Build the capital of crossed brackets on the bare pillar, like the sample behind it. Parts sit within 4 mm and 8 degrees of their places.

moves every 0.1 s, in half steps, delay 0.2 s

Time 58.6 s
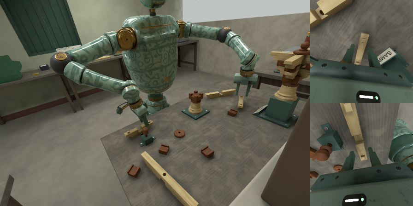C529 R471617400516598511445500584040e399526399 L620611443500600500586500450040e613531510

R500514502
R500504500
hold
R500500500500500500460
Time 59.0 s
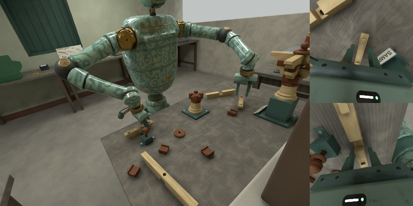C529 R471623400516598511445500584040e400532400 L620611443500600500586500450040e613531510

hold
hold
hold
R500496502
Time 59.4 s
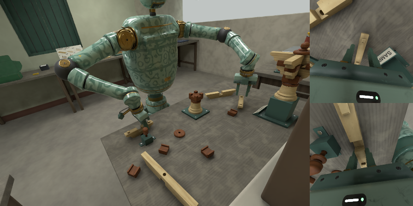C529 R471623400516598511445500584023e400532400 L620611443500600500586500450040e613531510

R509482505
R525464509
R552452521
R576446532
R588444534
